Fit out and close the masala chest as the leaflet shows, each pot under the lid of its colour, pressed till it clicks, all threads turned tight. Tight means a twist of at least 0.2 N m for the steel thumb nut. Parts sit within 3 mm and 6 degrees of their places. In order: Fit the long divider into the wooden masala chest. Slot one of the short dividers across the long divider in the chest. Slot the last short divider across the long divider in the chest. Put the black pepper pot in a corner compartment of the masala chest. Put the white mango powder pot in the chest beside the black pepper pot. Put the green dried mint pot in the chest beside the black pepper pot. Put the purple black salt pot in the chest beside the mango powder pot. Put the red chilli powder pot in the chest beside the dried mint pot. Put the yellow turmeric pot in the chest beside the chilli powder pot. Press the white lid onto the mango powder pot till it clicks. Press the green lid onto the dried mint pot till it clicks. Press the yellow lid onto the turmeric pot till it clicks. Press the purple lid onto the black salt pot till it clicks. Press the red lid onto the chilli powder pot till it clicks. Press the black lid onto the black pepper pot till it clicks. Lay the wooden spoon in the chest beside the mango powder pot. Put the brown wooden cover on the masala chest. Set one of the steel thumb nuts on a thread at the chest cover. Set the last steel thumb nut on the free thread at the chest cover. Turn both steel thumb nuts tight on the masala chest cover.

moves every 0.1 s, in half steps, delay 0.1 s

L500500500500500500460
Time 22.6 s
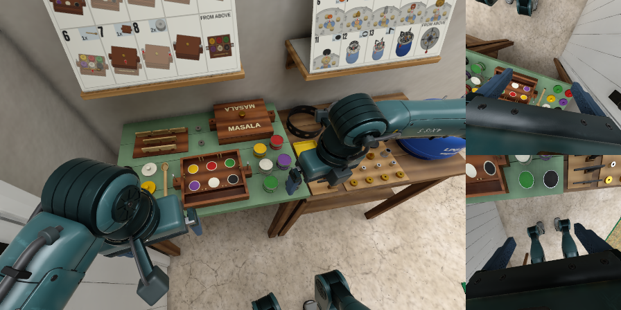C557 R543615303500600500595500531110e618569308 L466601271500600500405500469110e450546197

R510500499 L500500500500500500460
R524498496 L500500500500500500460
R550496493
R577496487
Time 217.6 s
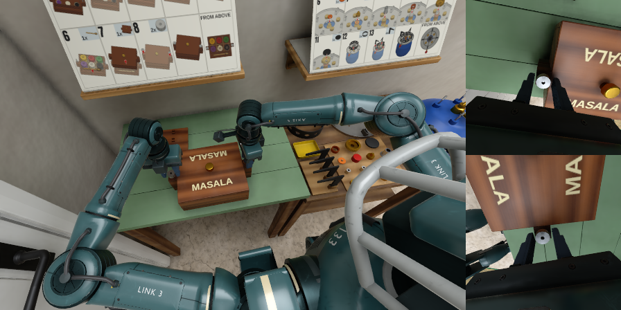C557 R507651341500600500467500594033e580583328 L444650330500600500599500514033e431603257

R499502498502422499500 L500500500500414500500
R499500498502404499500 L500500500500400500500
R500500500500394500500 L499500498500392500500
R501500502500390500500 L499500498500390500500
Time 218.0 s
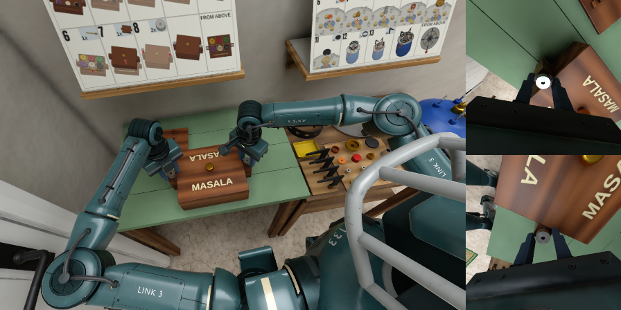C557 R507651341500600500417500556033e581586329 L444650330500600500568500573033e432602257

R500500500502390499500 L500500500498390501500e501492498
R500500500502390499500 L500500500498390501500
R502500499500390500500 L501498502500390500500
R500500500500390500500e502508506 L500500500500390500500
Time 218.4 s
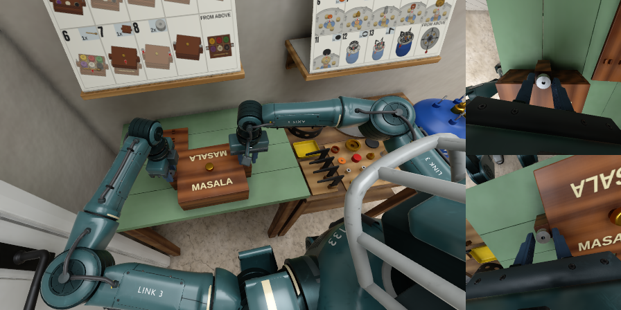C557 R507651341500600500403500477033e582590332 L444650330500600500493500600033e432602257

R500500500502390499500 L500502500500390500500
R500502500502390499500 L500500500500390500500
R500502500500390500500 L500500500500390500500e501494496
R500500500500390500500 L500500500500390500500
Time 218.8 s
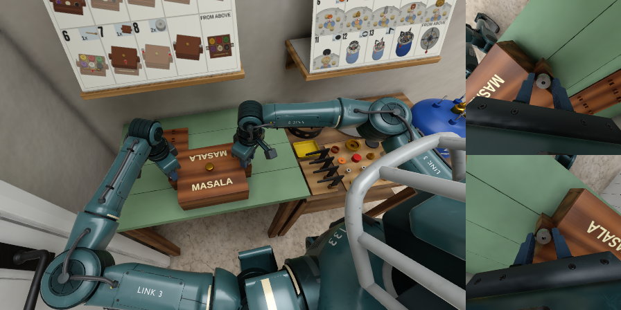C557 R507651341500600500451500413033e582592333 L444650330500600500422500562033e432602257

R500500500500390500500 L500498500500390500500
R500500500502390499500 L500500500499390498500
R500500500502390499500 L500500500499388498500e500498500
R500500500499390498500 L500500500500388500500
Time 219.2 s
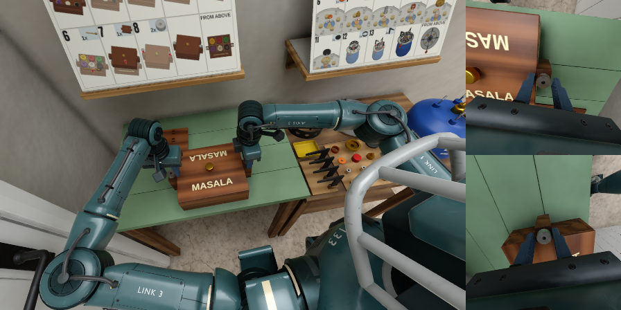C557 R507651341500600500531500405033e582595334 L444650330500600500401500484033e432601256

R500500500500390500500 L500500500500390500500
R499500498500388500500 L500502500500390500500e501494498
R500500500500390500500 L500500500500390500500
R500500500500390500500 L500498500500390500500
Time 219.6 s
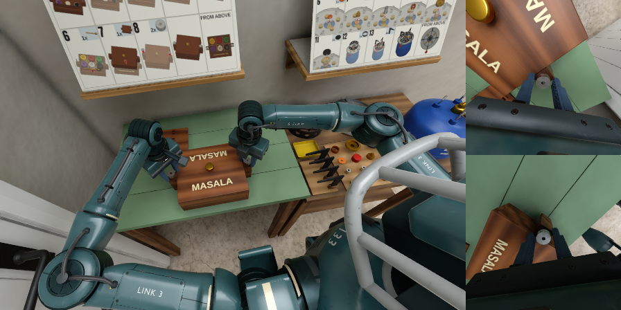C557 R507651341500600500591500459033e582598335 L444651330500600500446500416033e432600256

R500500500502390499500 L499500498500390500500
R500500500502390499500 L500500500500390500500e501496502
R500500500500390500500 L500500500500390500500
R500500500499390498500 L500500500500390500500
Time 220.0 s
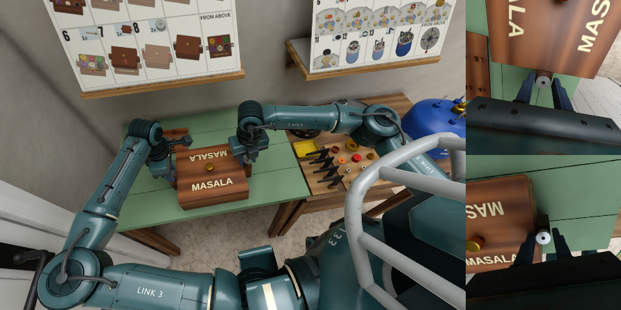C557 R507651341500600500592500540033e582600335 L444650330500600500525500403033e432600256

R500502500499398498500 L500502500500396500500e502494499
R500502500500412500500 L500500500500404500500
R500500500500438500500 L500498500500430500500
R500498500500472500500 L500500500500468500500
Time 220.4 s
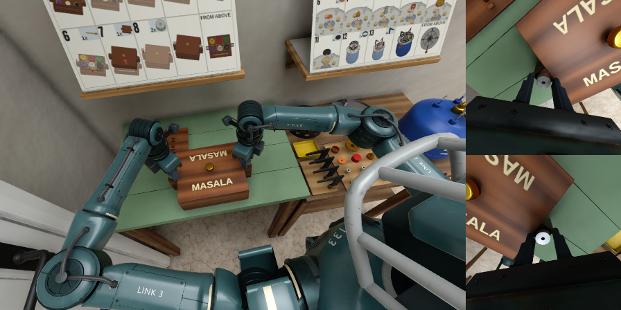C557 R507651341500600500544500590033e582602335 L444650330500600500584500446033e432599256

hold
hold
R500500500500500500488 L500500500500500500488
hold
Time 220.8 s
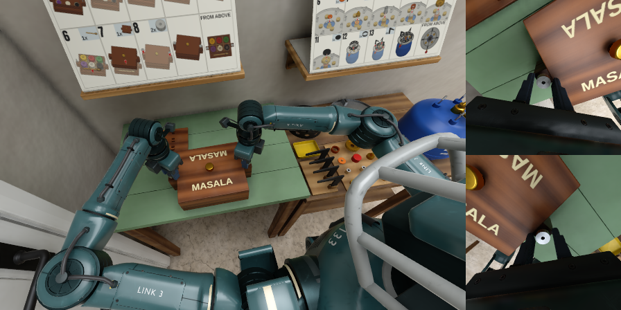C557 R507651341500600500538500593033e582602335 L444650330499600500588500452033e432599256

hold
hold
R501500502502524499500 L500500500500524500500
R501500502502566499495 L500500500500566500496
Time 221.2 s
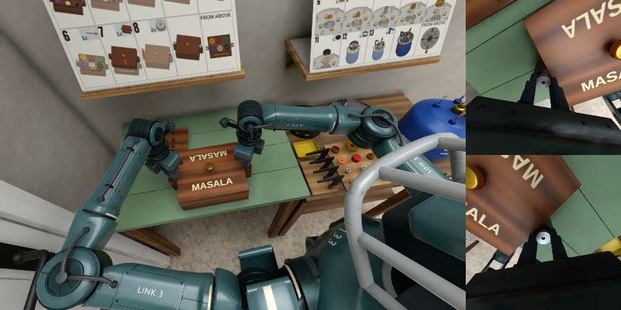C557 R507651341500600499540500592024e582602335 L444650330500600500587500450024e432599256

R501500502500596500500 L500500500500596500500e500498500
R501500502500606500500 L500500500500606500500
R501500502500610500500 L500500500500610500500
R501500502500612500500 L500500500500610500500
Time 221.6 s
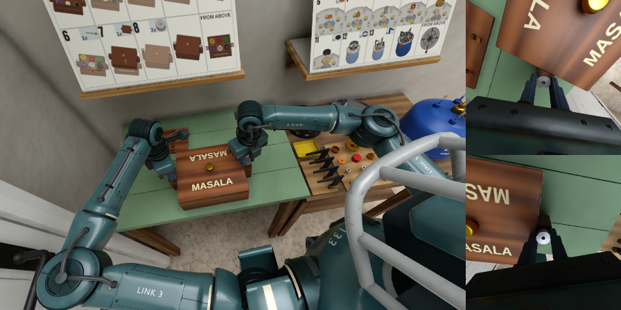C557 R507651341500600500590500544024e582601335 L444650330500600500534500406024e432599256

R501500502500610500500e501484498 L500500500500610500500e502498499
R501500502500610500500 L500500500500610500500
R501500502500610500500 L500500500500612500500
R501500502500610500500 L500500500500612500500
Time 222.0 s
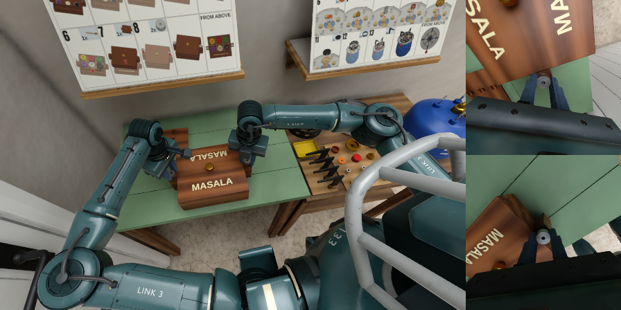C557 R507651341500600499593500464024e582598335 L444650330500600500453500412024e432600256

R501500502502612499500 L500500500500610500500e500500500
R501500502502612499500 L500500500500610500500
R501500502500610500500 L500500500500610500500
R501498502500610500500 L500498500500610500500
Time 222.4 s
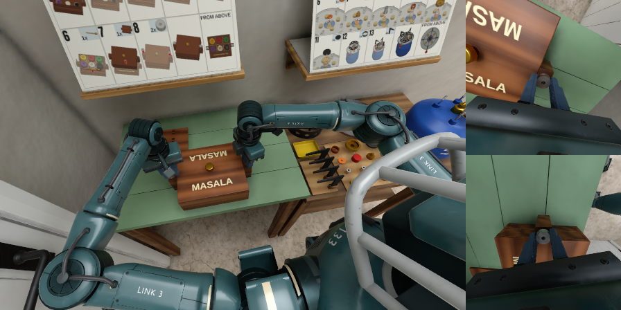C557 R507651341500600500536500407024e582596334 L444651330500600500403500475024e432601256

R501498502500610500500 L500498500500610500500e500498500
R501498502500610500500 L500498500500610500500
R501498502500610500500 L500498500500610500500
R501498502500612500500 L499498498500610500500
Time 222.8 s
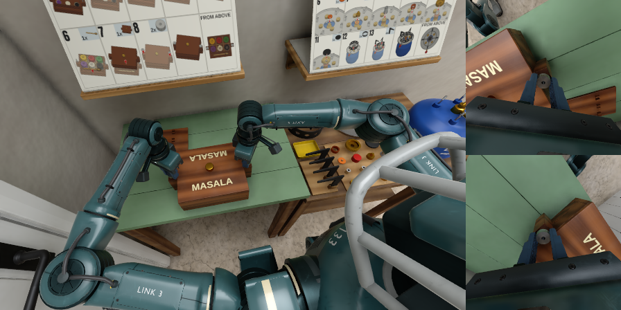C557 R507651341500600499456500410024e582594333 L444651330500600500416500554024e432601257

R501498502500612500500 L500498500500610500500e500500500
R501498502502610499500 L500498500500612500500
R501498502502610499500 L498498501500612500500
R501498502500610500500 L498498501500610500500e500500500
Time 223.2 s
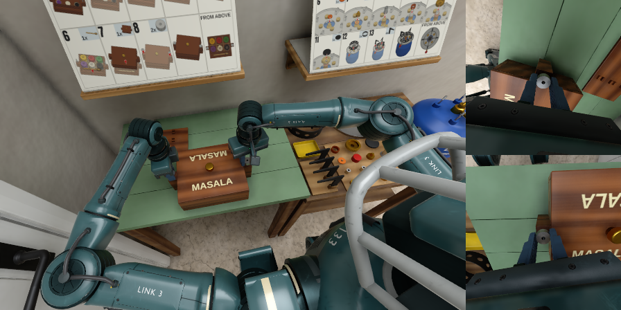C557 R507651341500600500404500472024e582591332 L444651330500600500484500599024e432602257

R501498502500610500500 L498498501500610500500
R501498502500610500500 L498498501502610499500
R501498502500612500500 L498498501502610499500e500500500
R499498502500612500500e493476483 L498498501502610501500
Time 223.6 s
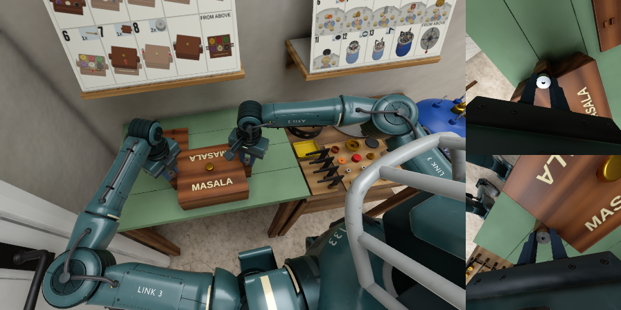C557 R507652341500600500415500552024e581588331 L444651330501600500562500579024e432603257

R499496502500608500500 L498498501502610501500
R499496502500606500500 L498498501500606500500e500500500
R501496502500582500500 L500498500500580500500
R500496500500540500500 L500498500500540500500
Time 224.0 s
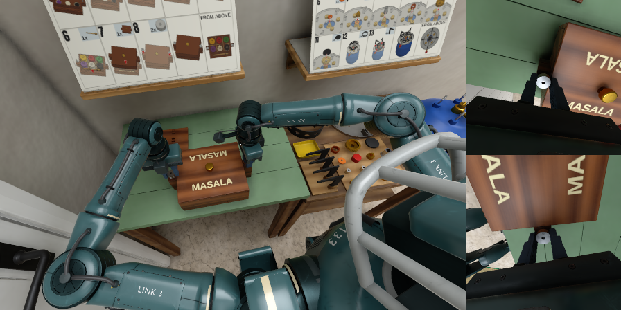C557 R507652341500600499477501597024e580583328 L444651330500600499599500512024e432603257

hold
hold
R498496501500500500510 L500498500502500499510
R498496501500500500509 L500498500500500500509
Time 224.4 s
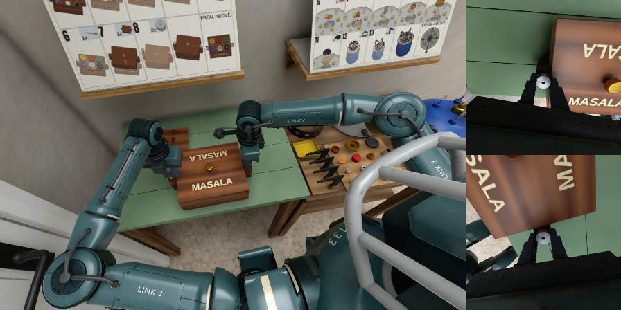C557 R507652341500600500487501599024e580582327 L444651330500600500600500502024e432603257

R500498500
hold
R500502500500498500500 L500502500500496500500
R500500500500486500500 L500502500500484500500
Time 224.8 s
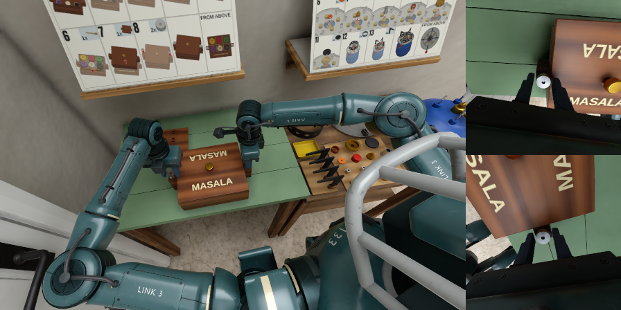C557 R507651341500600500487500599033e580582327 L444650330500600499600500502034e432603257

R500502500500468500500 L500502500500470500500
R500502500500444500500 L500500500500446500500
R500500500502424499500 L500500500500422500500e501492496
R500500500502408499500 L500500500500404500500
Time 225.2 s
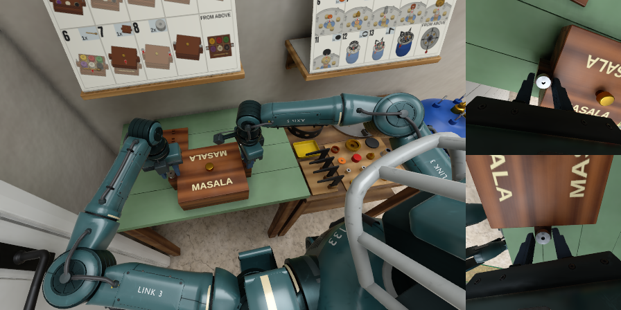C557 R507651341500600500457500590033e580583328 L444651330500600500594500533033e431603257

R502500499500396500500 L500498500500394500500
R500500500500390500500 L500500500500392500500
R500502500500390500500 L500500500498390501500
R500500500500390500500 L500500500498390501500e501496504
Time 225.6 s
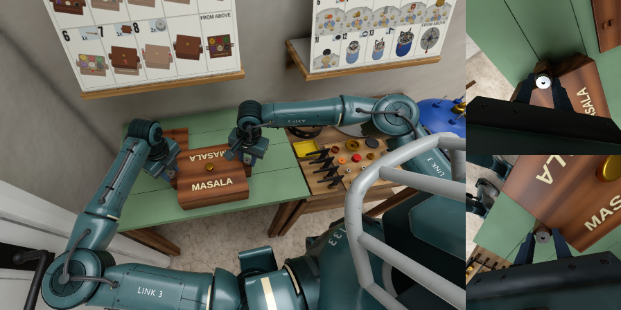C557 R507651341500600500406500534033e581587330 L444651330500600500543500590033e432602256

R500500500500390500500 L500500500500390500500
R500500500502390499500 L500500500500390500500e501492496
R500500500502390499500 L500502500500390500500
R500500500500390500500 L501498502500390500500
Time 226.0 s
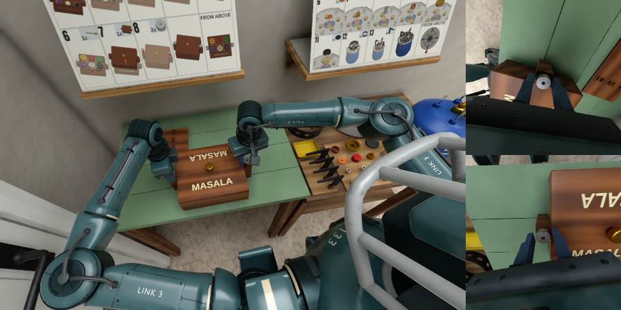C557 R507651341500600500412500453033e582591332 L444651330500600500463500593033e432602256

R500502500500390500500 L500500500500390500500
R500500500500390500500 L500500500500388500500
R500500500500390500500 L500500500499390498500e501492498
R500500500500390500500 L500500500499390498500
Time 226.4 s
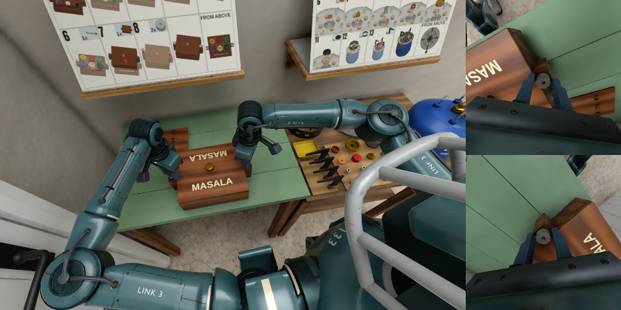C557 R507651341500600500475500403033e582594334 L444651330500600500406500535033e432602256

R500500500500388500500 L500498500500390500500
R500500500502388499500 L499500498498390501500
R500500500502390499500 L500500500500390500500
R500502500500390500500 L500500500500390500500e501496502
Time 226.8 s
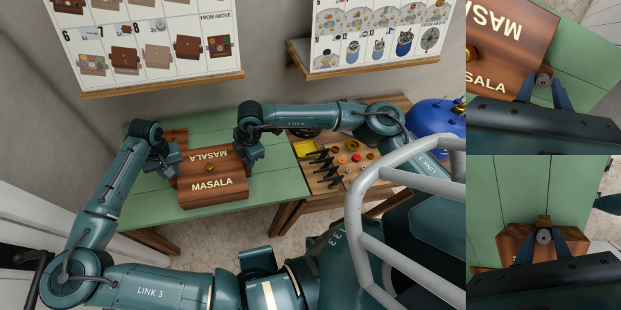C557 R507651341500600500555500416033e582597334 L444651330500600500411500455033e432601256

R500502500500390500500 L500502500500390500500
R500500500500390500500 L500500500500390500500e502490499
R500500500500390500500 L500500500499390498500
R500500500500390500500 L500498500500388500500
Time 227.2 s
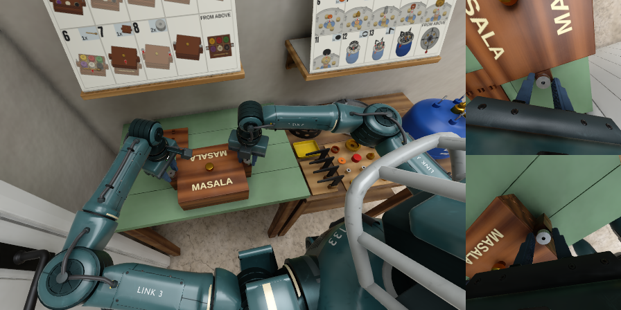C557 R507652341500600500599500484033e582599335 L444651330500600500473500404033e432600256

R500500500502390499500 L500500500500388500500
R500500500502390499500 L500500500500390500500
R500500500499392498500 L500500500500392500500e501492498
R500500500499400498500 L500500500500400500500
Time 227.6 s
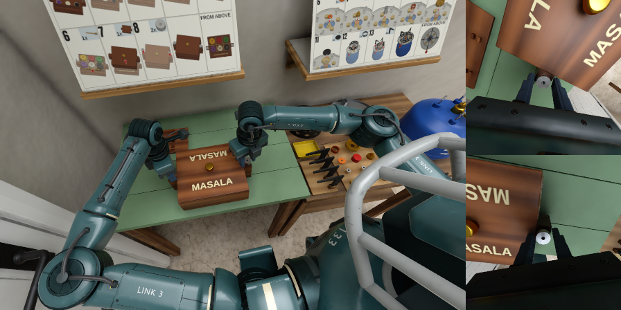C557 R507651341500600500579500562033e582601336 L444651330500600500553500415033e432600256

R500500500500414500500 L500500500500414500500
R500500500500450500500 L500500500500448500500
R500500500500484500500 L500500500500482500500
hold
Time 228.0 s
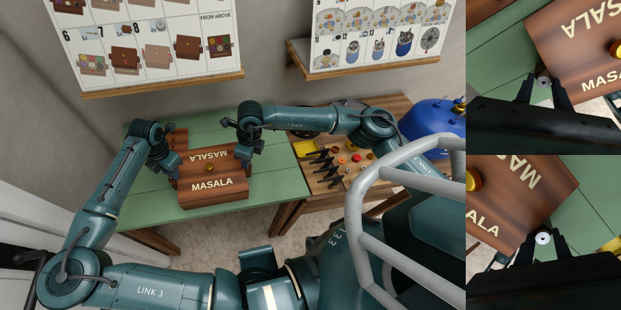C557 R507651341500600500539500592033e582602336 L444650330500600500588500452033e432599256

R500500500500500500487 L500500500500500500487
R500500500
hold
hold
